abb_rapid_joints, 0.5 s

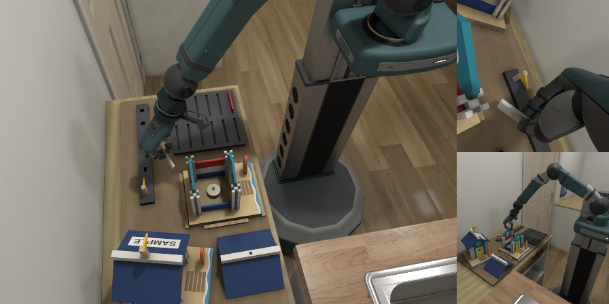R joints 79 54 88 11 -16, 183 -607 975, -19 12 -97, 40 -90 -19, 4, tips 16 36 124, 21 54 126, 5 54 125. Torso joints 807. Base. Camera 716 -543 1741, -54 11 -83, 19 98 1
MoveAbsJ [79.1,54.4,87.6,10.9,-16.0], vmax, fine, tool0;
g_MoveTo 3.6;
Set_thumb [16.0,35.6,124.0];
Set_index [21.2,54.1,125.8];
Set_middle [4.5,54.3,125.3];
Set_torso [806.8];
Set_base [0.0,0.0,0.0];

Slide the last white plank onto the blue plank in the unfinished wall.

MoveAbsJ [79.1,60.3,85.3,7.0,-16.2], vmax, fine, tool0;
g_MoveTo 0.0;
Set_thumb [16.1,38.2,123.4];
Set_index [20.9,51.8,124.8];
Set_middle [4.6,53.1,124.7];
